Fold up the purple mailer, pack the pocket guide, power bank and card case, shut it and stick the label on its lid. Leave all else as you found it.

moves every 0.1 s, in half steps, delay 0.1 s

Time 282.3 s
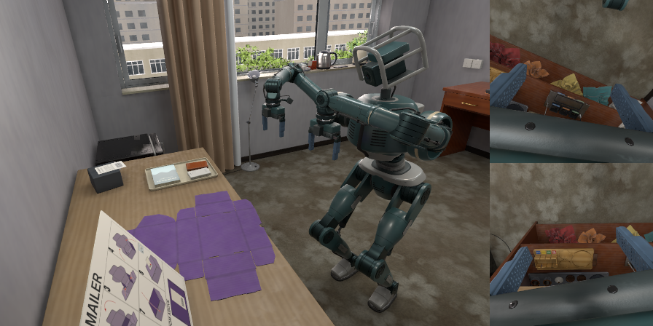C526 R523624587500600500557500418110e553568656 L566624521501600500557500418110e612578461

hold
R500494500 L500494500
R500482500e500482500 L500482500e500482500
R500466500e500464500 L500466500e500464500
R500454500e500456500 L500452500e500454500
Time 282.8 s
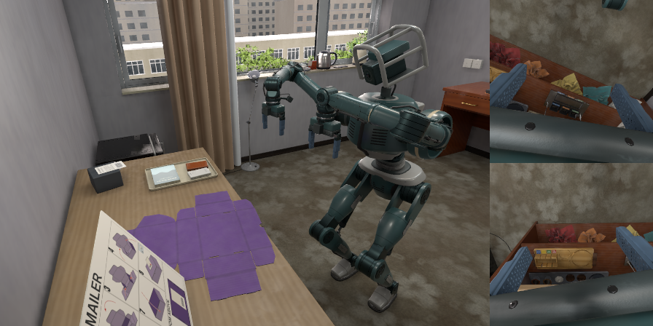C526 R523621587500600500557500418110e553566656 L566621521501600500557500418110e612577461

R500450500e502456499 L500450500e501454502
R500454500e502458499 L500454500e501458502
R500462500e500462500 L500462500e500462500
R500464500e500462500 L500464500e500462500
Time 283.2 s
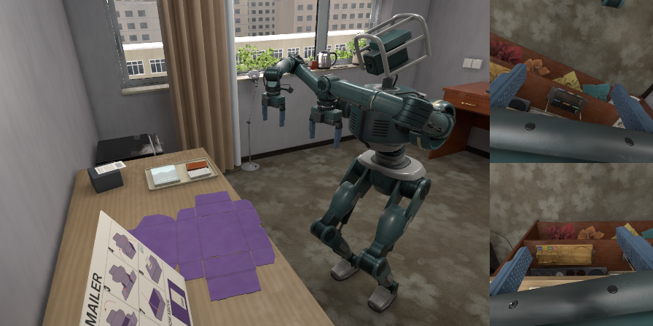C526 R523611587500600500557500418110e554557656 L566611521501600500557500418110e612567462

R500468500e498464501 L500470500e499466498
R500482500e496474502 L500482500e499476498
hold
hold
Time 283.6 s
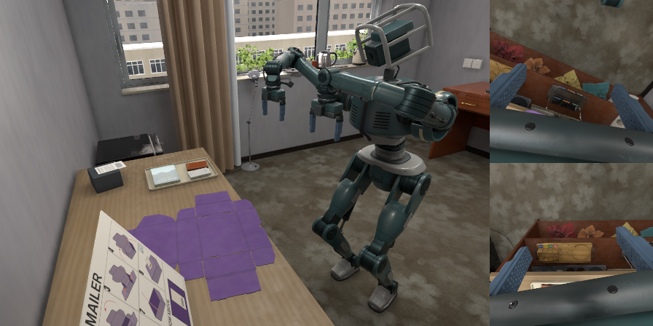C526 R523605587500600501557500418110e553549656 L566606521500600500557500418110e612560461

hold
hold
hold
B504500499
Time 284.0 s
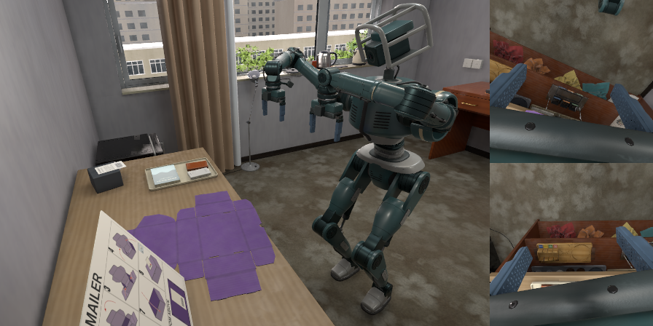C526 R523606587500600500557500418110e553549656 L566606521501600500557500418110e612560461

B512500496
B524500493
B535500489
B545499486
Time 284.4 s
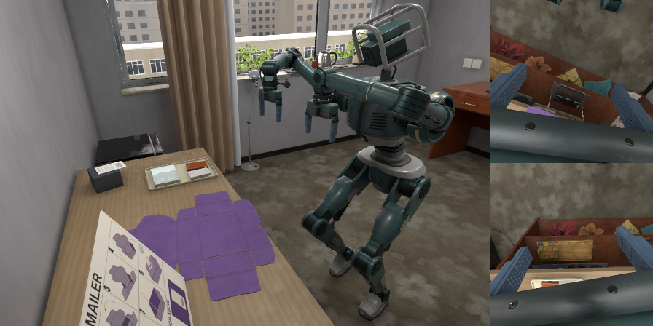C526 R518605585500600500556500417110e550549654 L560605518500600500555500417110e606560459

B552499484
B558499483
B563499481
B565499480
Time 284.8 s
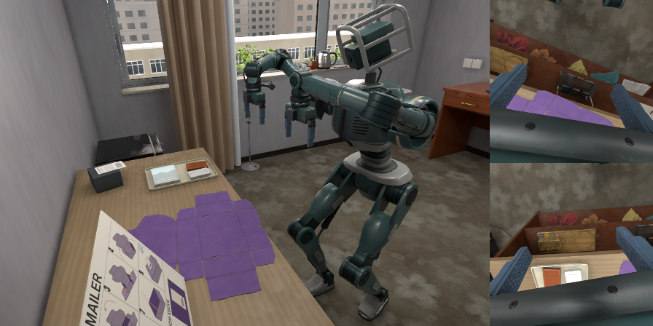C526 R499605578500600500551500414110e536549646 L538606509500600500551500414110e583560448

B565499480
B563499480
B560499481
B554499484
